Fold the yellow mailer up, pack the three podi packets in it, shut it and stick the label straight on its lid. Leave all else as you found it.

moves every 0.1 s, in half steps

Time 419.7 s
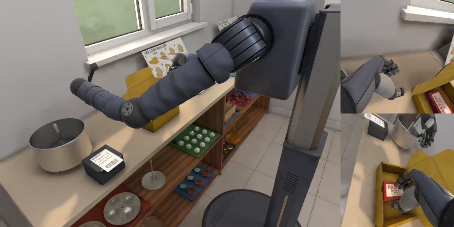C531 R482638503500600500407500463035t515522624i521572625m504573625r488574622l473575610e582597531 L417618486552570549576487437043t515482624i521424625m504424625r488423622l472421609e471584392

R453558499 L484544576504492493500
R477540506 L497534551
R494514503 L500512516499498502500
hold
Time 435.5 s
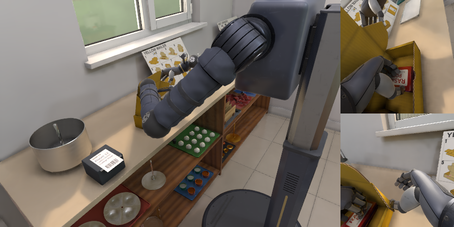C531 R480630540451569446418483554040t515521624i521576625m504576625r488576622l473578610e598605528 L475650500500600500495500400037t515479624i521428625m504428625r488427622l472425609e483599398

R506506460t500495501
R491502461497498496500 Li500498501
R483500464495498493500t501493501
R486500476t502493501 Lm500499501
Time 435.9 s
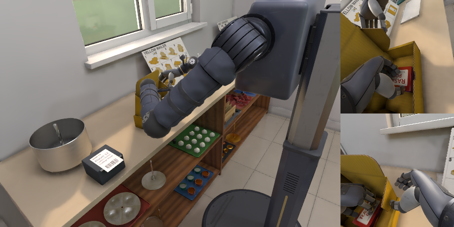C531 R479630532453569445417486554043t513518624i521576625m504576625r488576622l473578610e599607526 L475650500500600500495500400037t515479624i521428625m504428625r488427622l472425609e483599398

R493500492497500496500 Lt500498500
Rt503497500
Li501498501
R497502501 Lm501500500
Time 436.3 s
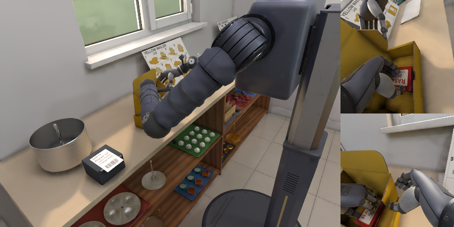C531 R479630532454569444417488554046t515515624i521576625m504576625r488576622l473578610e598607526 L475649500500600501495501400036t515479624i521428626m504428626r488427622l472425609e484599398

Rt502500500 Li501497500
R496502500
R496504500t503501500
Rt502502500 Lm499500500
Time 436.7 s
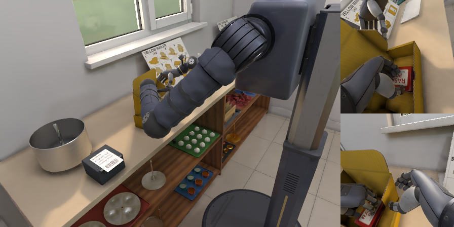C531 R478630532454569444416488554046t515514624i521576625m504576625r488576622l473578610e598607526 L475650500500600500495500400037t515479624i522427625m505427625r488427622l472425609e484599398

Rt502503500
hold
Rt501503500
Li500499501
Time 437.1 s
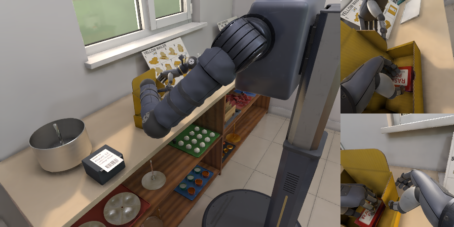C531 R478630532454569444416488554044t516517624i521576625m504576625r488576622l473578610e598607526 L475650500500600500495500400037t515479624i522427625m504428625r488427622l472425609e484599398

R489500494499500497500t499506500i500496500m500496500r500495500l500497500 Li499499501
R475498484495500493500t499505500 Lt499499501
R465498476493500492500t499505500i500499500m500496500r500495500
R466498475497500494500t500505500i500502500m500496500r500495500l499497500
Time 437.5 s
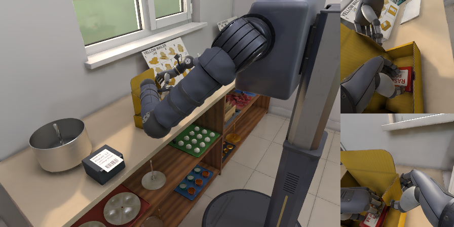C531 R475629529457569442416493554038t514520624i521573625m504572625r488572622l473576610e593606525 L475649500500600500495500400036t515479625i521427626m504427625r488427622l472425609e484599398

R471500482498500495500t501505500m500496500r500495500 Lt500499500i500499500
R474498488t502499500m500496500r500495500l500497500 L499516497
R477500492497500496500t502498500m500496500r500495500l500496500
R478500495m500496500r500495500l500496500
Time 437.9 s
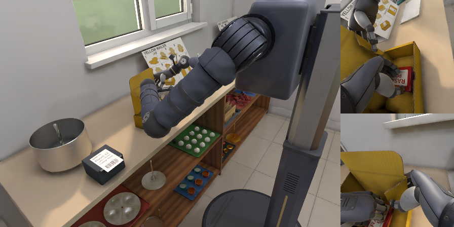C531 R469629525459569440416496553036t514520624i521576625m504567625r488565622l472571610e587605524 L475649500500600500495500400036t515479625i521427626m504427625r488427622l472425609e483599398

R481500497m500496500r500495500l500495500 Li500499500
R485502499m500496500r500495500l500495500
R488502501499502497500m500496500r500495500l500494500 Lt501499499i500499499
R490502501m500496500r500495500l500494500
